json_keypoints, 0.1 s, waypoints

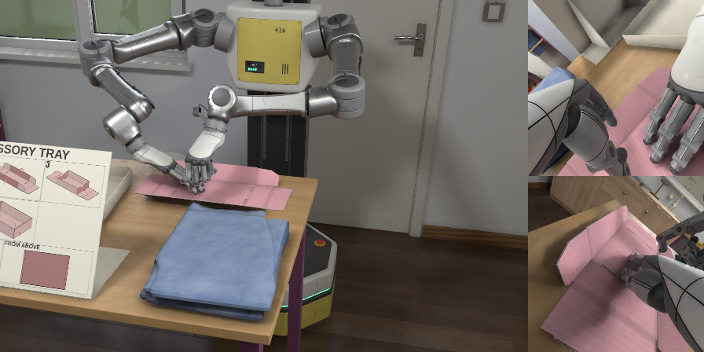R 616 -201 -16, 2 3 -100, 0 100 3, 40, tips 30 105 101, 29 155 105, 3 166 109, -19 156 105. L 677 -73 50, -6 2 -100, -95 29 7, 22, tips 14 -19 122, 19 -67 118, 7 -47 81, -11 -44 72. Base. Camera 2023 365 716, -89 -18 -41, -20 98 1
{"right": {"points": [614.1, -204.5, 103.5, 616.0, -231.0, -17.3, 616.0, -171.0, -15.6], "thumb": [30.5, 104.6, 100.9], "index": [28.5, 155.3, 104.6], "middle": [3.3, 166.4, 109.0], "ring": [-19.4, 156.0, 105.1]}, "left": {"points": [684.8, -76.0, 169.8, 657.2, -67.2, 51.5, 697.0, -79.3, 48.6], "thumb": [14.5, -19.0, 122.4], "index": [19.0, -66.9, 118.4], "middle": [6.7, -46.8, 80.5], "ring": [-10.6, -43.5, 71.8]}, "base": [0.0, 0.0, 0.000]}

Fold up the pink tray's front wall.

{"right": {"points": [616.0, -200.0, 91.3, 615.3, -228.0, -27.5, 615.8, -183.8, -29.7], "thumb": [31.3, 106.0, 99.0], "index": [28.6, 155.2, 104.7], "middle": [-1.9, 137.5, 131.9], "ring": [-19.5, 156.0, 105.0]}, "left": {"points": [677.3, -64.9, 175.3, 646.5, -55.1, 57.4, 691.2, -68.8, 53.9], "thumb": [14.9, -19.1, 122.4], "index": [16.9, -79.2, 123.0], "middle": [6.6, -47.2, 79.6], "ring": [-10.9, -43.5, 71.2]}, "base": [0.2, 0.2, 0.000]}
